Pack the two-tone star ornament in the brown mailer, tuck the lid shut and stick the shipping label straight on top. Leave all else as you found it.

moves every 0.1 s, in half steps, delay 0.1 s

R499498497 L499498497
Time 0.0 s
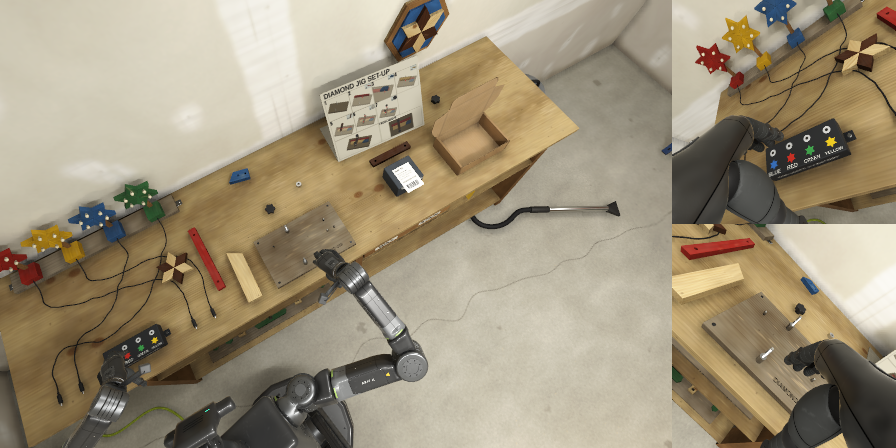C568 R484815330500600500432500573096t515488623i521606624m504606625r487607622l472604602e546800260 L338806254500600500568500427096t515512623i521394624m504394625r487393622l472396602e310799186

hold
Ri501500500r500489501l500498501
Ri502500500m501500500r500458494l502476507
R502496496m502500500r502436467l506446496
Rm502500500r503448447l507438468
Ri501500500r502475456l504461454
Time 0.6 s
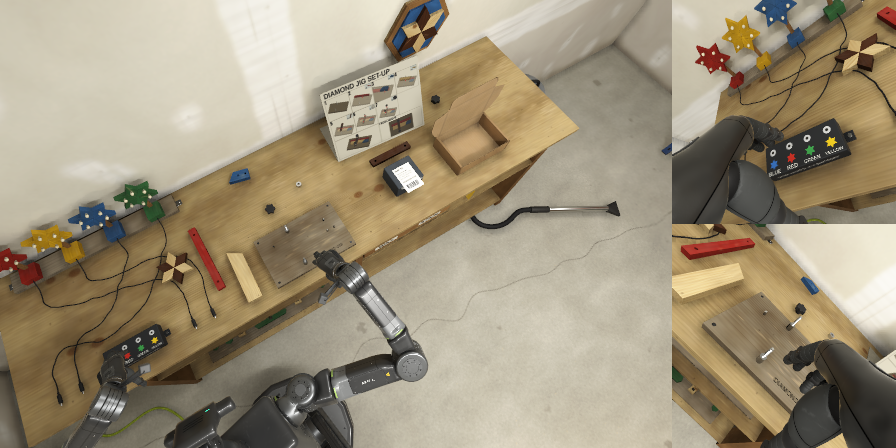C568 R484815330500600500432500573096t515488623i523605624m505606625r488564615l474578609e546800260 L338806254500600500568500427096t515512623i521394624m504394625r487393622l472396602e310799186

Rl502488462
hold
Rr500501495l501500494
Rr500500498l500500498
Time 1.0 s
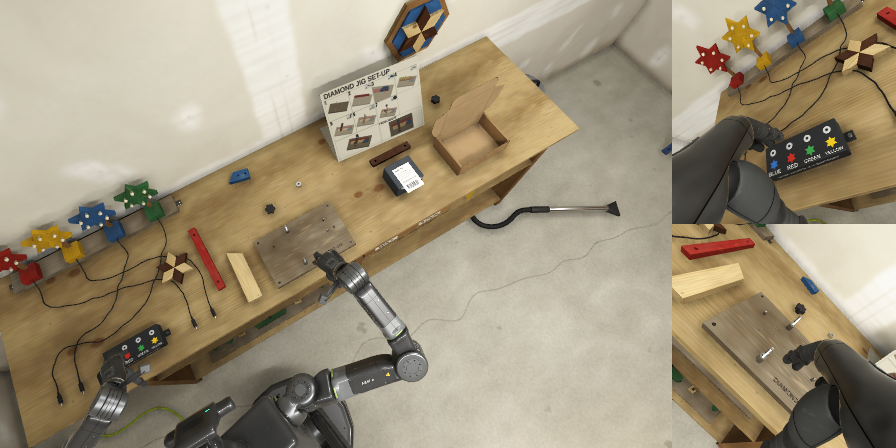C568 R484815330500600500432500573096t515488623i524605624m506606625r490539571l479539562e546800260 L338806254500600500568500427096t515512623i521394624m504394625r487393622l472396602e310799186

Rr500500498 Li501500500r500511501l500502501
Rr500500498 Li502500500m501500500r500542494l502524507
Rr500500498 Lm502500500r502564467l506554496
Rr500501499 Li502500500r503552448l507562468
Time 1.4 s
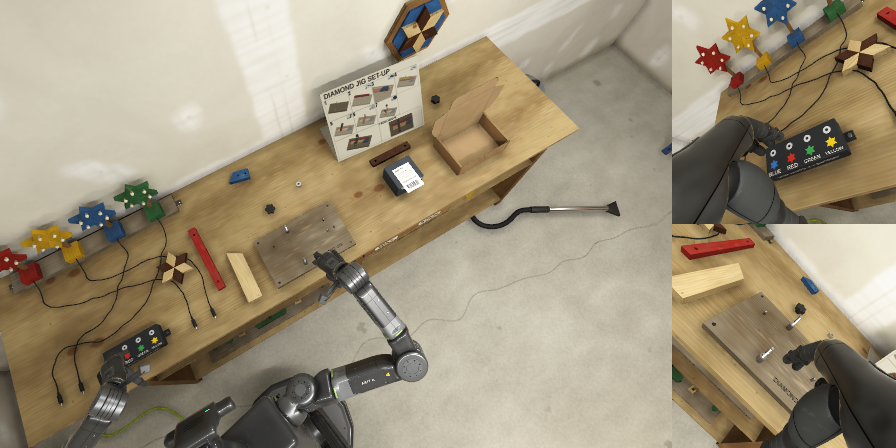C568 R484815330500600500432500573096t515488623i524605624m506606625r490539568l478539560e546800260 L338806254500600500568500427096t515512623i522395624m504394625r487408622l472402605e310799186

Rr500501499 Lr502523454l504539454
Lr501504475l502512462
hold
Lr500500498
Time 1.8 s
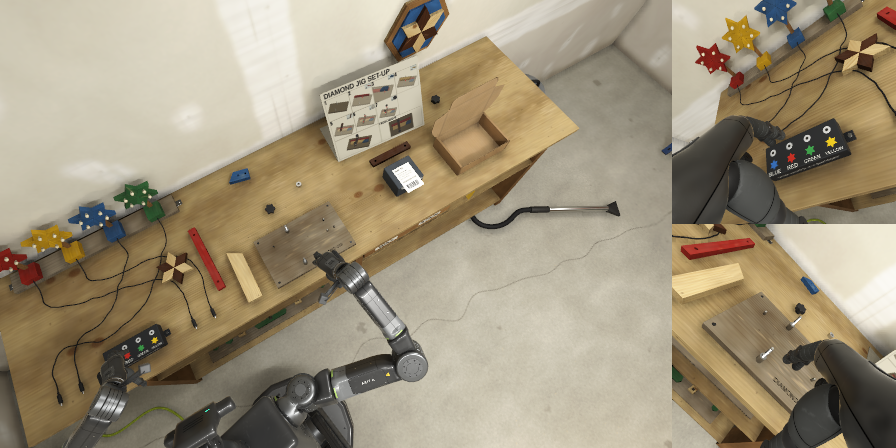C568 R484815330500600500432500573096t515488623i524605624m506606625r490540566l478539560e546800260 L338806254500600500568500427096t515512623i524395624m506394625r490459569l478461565e310799186

R465498501500498500500 Lr500500498l500500498
R415500507500496500500
R375502510500494500500 Lr500500499
R364502512502494501500
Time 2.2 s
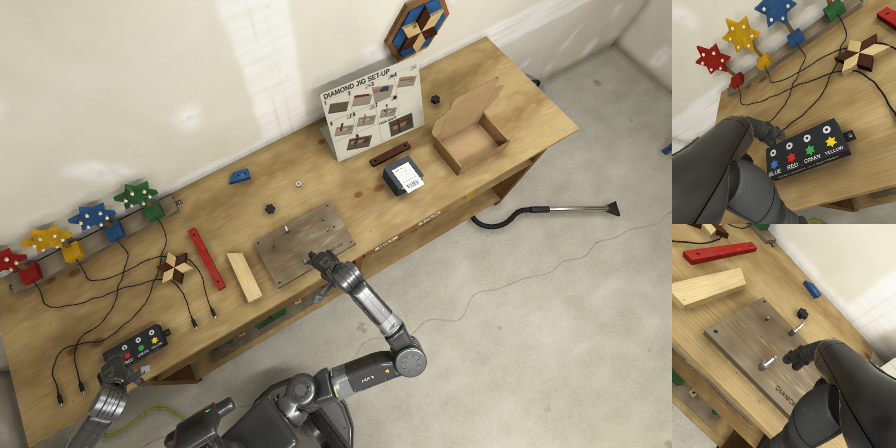C568 R477815331500600500431500572096t515488623i524605624m506606625r490540566l478539560e544799265 L338806254500600500568500427096t515512623i524395624m506394625r490460566l478461560e310799186

R364502512502492501500
R368502511502492501500 L502498496
R367504509501492503500e373586643
R364504510501494503500e354578624
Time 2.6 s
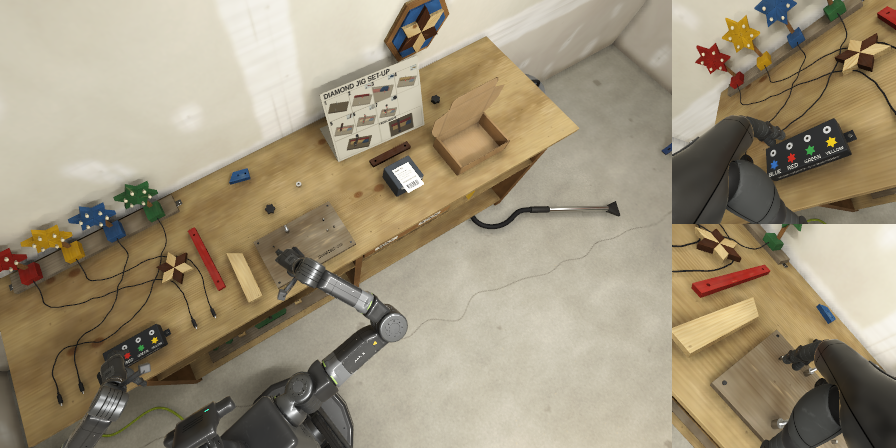C568 R450816334500600500427500569096t515488623i524605624m506606625r490540566l478539560e530807291 L338806254500600500568500427096t515512623i524395624m506394625r490460566l478461560e310799186

R363504509502494501500
R365506508502492501500
R365506508502492501500
R369506509502492501500
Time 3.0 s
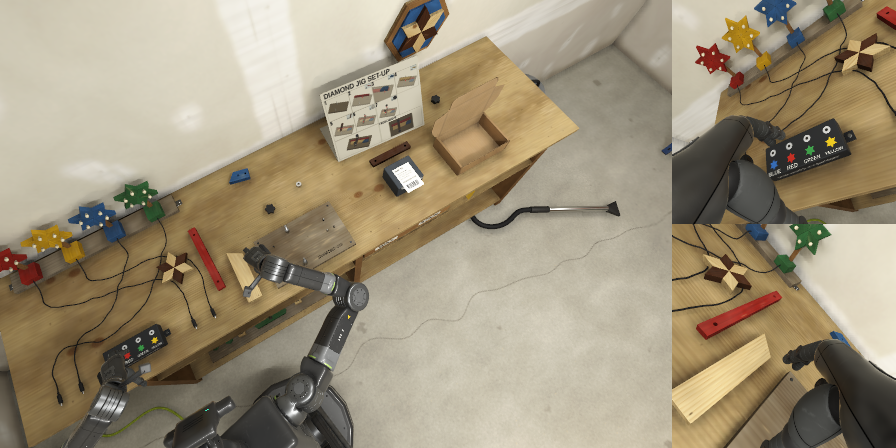C568 R418818336499600500424499565096t515488623i524605624m506606625r490540566l478539560e493820314 L338806254500600500568500427096t515512623i524395624m506394625r490460566l478461560e310799186

R369510509502492501500
R368512511502492501500
R366514510502494501500
R366514510501494503500
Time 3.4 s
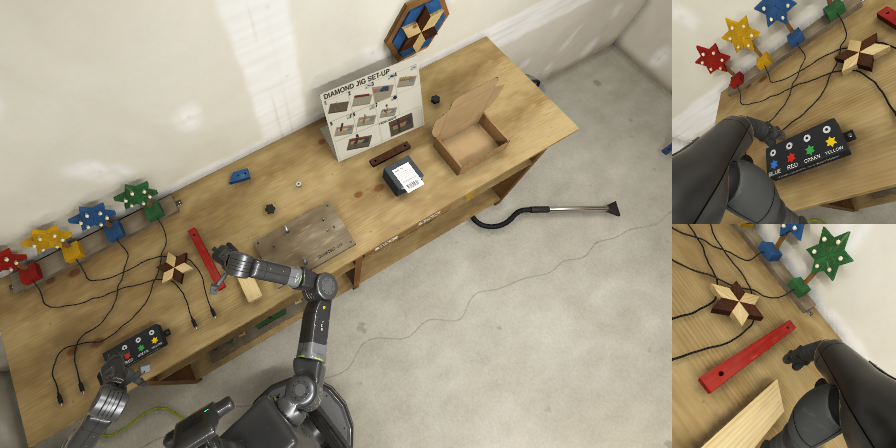C568 R395820339499600500421499561096t515488623i524605624m506606625r490540566l478539560e475821318 L338806254500600500568500427096t515512623i524395624m506394625r490460566l478461560e310799186

R368518511503492503500
R370520512503492503500
R373526511504492502500e400486481
R372528513504494502500
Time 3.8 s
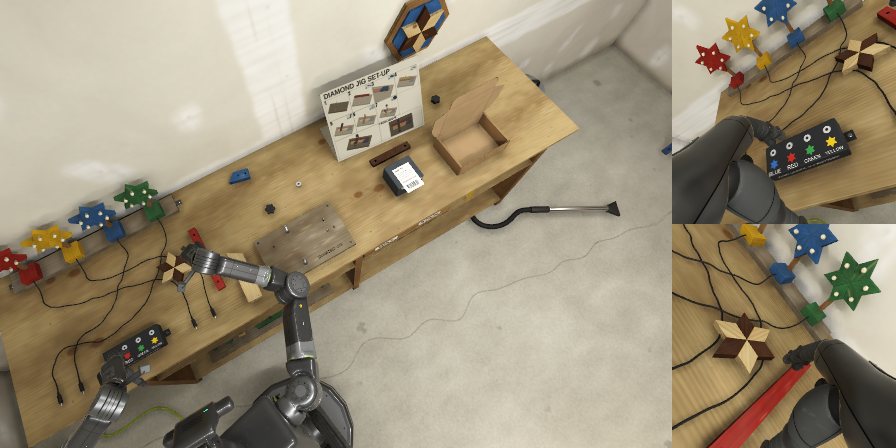C568 R367823341499600500418499557096t515488623i524605624m506606625r490540566l478539560e452820317 L338806254500600500568500427096t515512623i524395624m506394625r490460566l478461560e310799186

R384534513501494503500
R399540511501494503500
R425538509503496503500
R453526505503496503500
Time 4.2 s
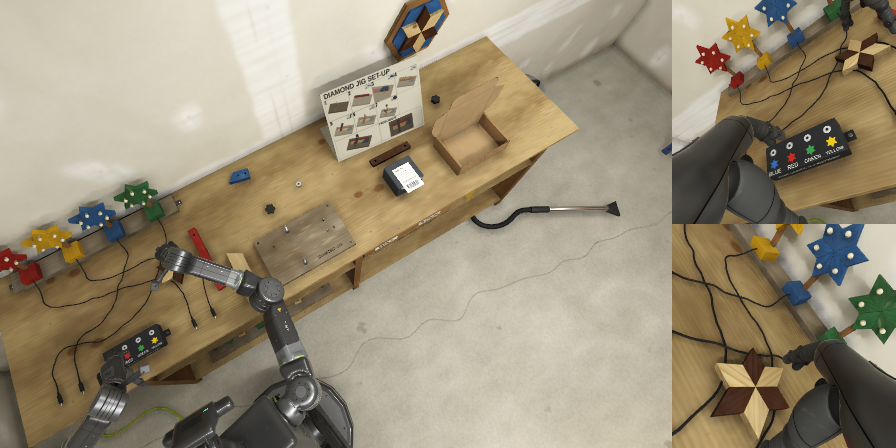C568 R343830343499600501415499553096t515488623i524605624m506606625r490540566l478539560e432816310 L337806254500600500568500427096t515512623i524395624m506394625r490460566l478461560e310799186

R476514505
hold
hold
hold
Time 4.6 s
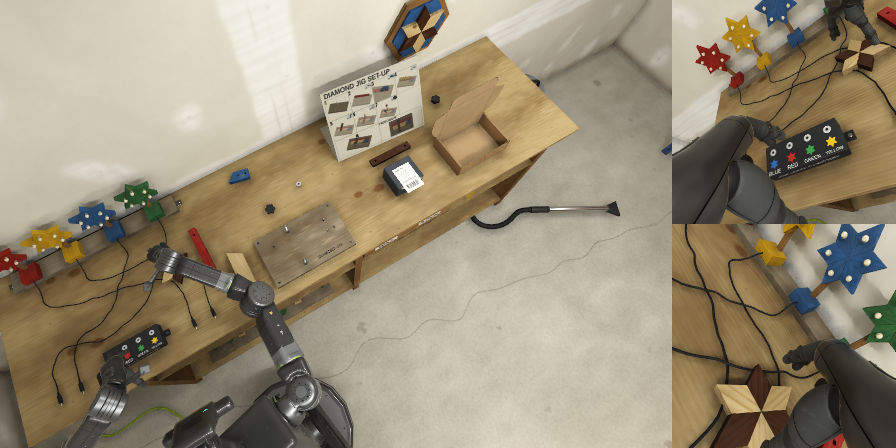C568 R336834344498600502414498552096t515488623i524605624m506606625r490540566l478539560e426816307 L338806254500600500568500427096t515512623i524395624m506394625r490460566l478461560e310799186

R503498499
hold
hold
R503496497
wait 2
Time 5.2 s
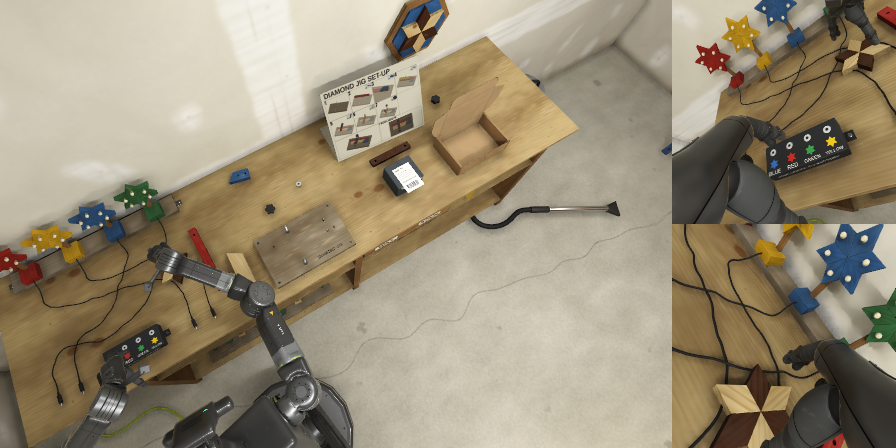C568 R336834344498600502414497552096t515488623i524605624m506606625r490540566l478539560e427816307 L337806254500600500568500427096t515512623i524395624m506394625r490460566l478461560e310799186

R503502499
R504534502
R502566505498500499500
R501572503
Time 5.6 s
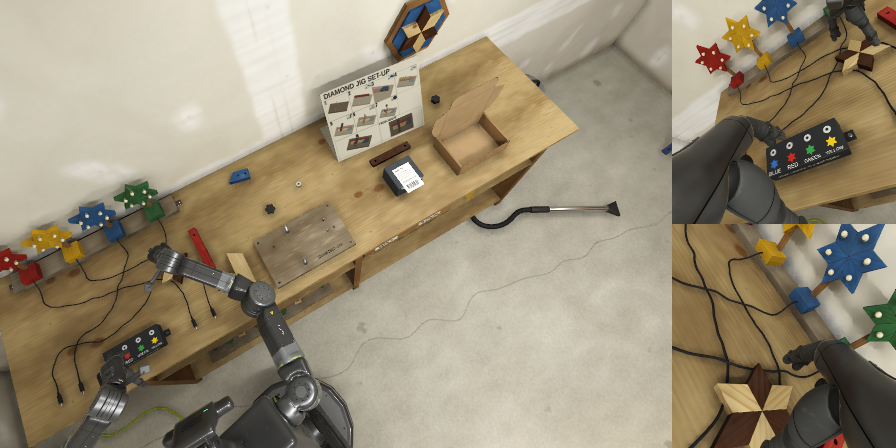C568 R336837344498600502414497552096t515488623i524605624m506606625r490540566l478539560e427818308 L337806254500600500568500427096t515512623i524395624m506394625r490460566l478461560e310799186

R500550500
R501524498
hold
hold
